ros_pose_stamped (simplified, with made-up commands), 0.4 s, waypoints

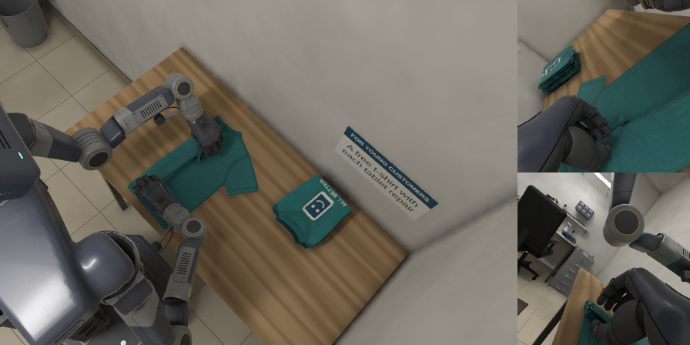R 286 21 831, 0 64 -77, 0 77 64, 22, tips 15 28 124, 21 65 125, 4 65 125, -12 66 122, -28 68 109. L 526 4 824, 0 -4 -100, 3 100 -4, 2, tips 16 -43 120, 21 -59 124, 4 -61 124, -13 -60 122, -28 -62 109. Base. Camera 100 -472 2163, 34 20 -92, 69 -71 10
right_pose: {position: {x: 0.2865, y: 0.0210, z: 0.8309}, orientation: {x: 0.001, y: 0.940, z: 0.340, w: 0.000}}
right_gripper: {position: 0.0221}
right_thumb: {thumb_x: 0.0153, thumb_y: 0.0282, thumb_z: 0.1240}
right_index: {index_x: 0.0210, index_y: 0.0653, index_z: 0.1252}
right_middle: {middle_x: 0.0041, middle_y: 0.0652, middle_z: 0.1255}
right_ring: {ring_x: -0.0124, ring_y: 0.0663, ring_z: 0.1220}
right_little: {little_x: -0.0277, little_y: 0.0683, little_z: 0.1092}
left_pose: {position: {x: 0.5264, y: 0.0040, z: 0.8243}, orientation: {x: 0.016, y: 1.000, z: -0.019, w: 0.000}}
left_gripper: {position: 0.0017}
left_thumb: {thumb_x: 0.0161, thumb_y: -0.0434, thumb_z: 0.1201}
left_index: {index_x: 0.0207, index_y: -0.0590, index_z: 0.1237}
left_middle: {middle_x: 0.0042, middle_y: -0.0611, middle_z: 0.1238}
left_ring: {ring_x: -0.0126, ring_y: -0.0605, ring_z: 0.1219}
left_little: {little_x: -0.0280, little_y: -0.0621, little_z: 0.1092}
base: {forward: 0.0000, left: 0.0000, turn_left: 0.000}

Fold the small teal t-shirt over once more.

right_pose: {position: {x: 0.2865, y: 0.0209, z: 0.8309}, orientation: {x: 0.001, y: 0.941, z: 0.340, w: 0.001}}
right_gripper: {position: 0.0172}
right_thumb: {thumb_x: 0.0158, thumb_y: 0.0335, thumb_z: 0.1229}
right_index: {index_x: 0.0210, index_y: 0.0622, index_z: 0.1246}
right_middle: {middle_x: 0.0041, middle_y: 0.0630, middle_z: 0.1251}
right_ring: {ring_x: -0.0124, ring_y: 0.0653, ring_z: 0.1219}
right_little: {little_x: -0.0276, little_y: 0.0672, little_z: 0.1092}
left_pose: {position: {x: 0.5264, y: 0.0039, z: 0.8241}, orientation: {x: 0.016, y: 1.000, z: -0.020, w: 0.000}}
left_gripper: {position: 0.0236}
left_thumb: {thumb_x: 0.0148, thumb_y: -0.0278, thumb_z: 0.1246}
left_index: {index_x: 0.0207, index_y: -0.0658, index_z: 0.1257}
left_middle: {middle_x: 0.0041, middle_y: -0.0663, middle_z: 0.1250}
left_ring: {ring_x: -0.0126, ring_y: -0.0664, ring_z: 0.1219}
left_little: {little_x: -0.0270, little_y: -0.0686, little_z: 0.1092}
